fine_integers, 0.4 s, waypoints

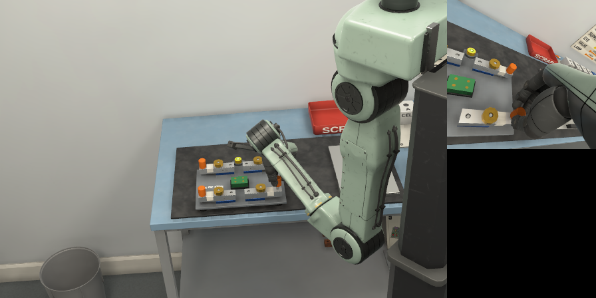R 459 -137 100, 0 0 -100, 33 -94 0, 11, tips 20 40 148, 31 69 150, 8 72 150, -13 51 67. Base. Camera -502 911 1222, 61 -54 -58, -70 -71 -8
45864,-13724,10004,30976,5220,63,1133,1955,4031,14798,3113,6940,14976,772,7206,14956,-1349,5140,6692,0,0,0

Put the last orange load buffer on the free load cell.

45919,-13632,9269,30978,5222,67,17,2146,6115,14073,2895,5899,14614,710,6226,14484,-1347,5144,6685,5,0,-5
